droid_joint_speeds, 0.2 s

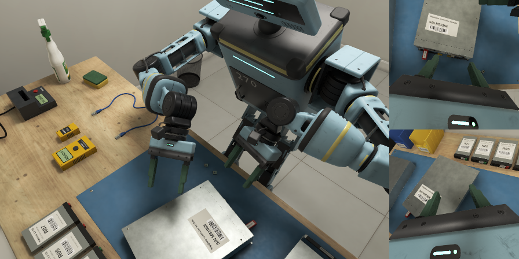R joints 105 6 -70 86 -135 71 44, 622 101 135, 62 41 -67, 54 -84 -2, 70. L joints 117 58 -80 140 -115 86 72, 450 199 122, 57 -10 -82, -17 -98 0, 70. Torso joints 411. Camera 844 447 765, -47 -51 -72, -73 69 0

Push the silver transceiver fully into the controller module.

[0.01, 0.04, 0.02, 0.09, 0.02, 0.05, 0.02, 0.37, 0.04, -0.01, 0.05, -0.01, 0.08, 0.04, -0.02, 0.36, 0.000]
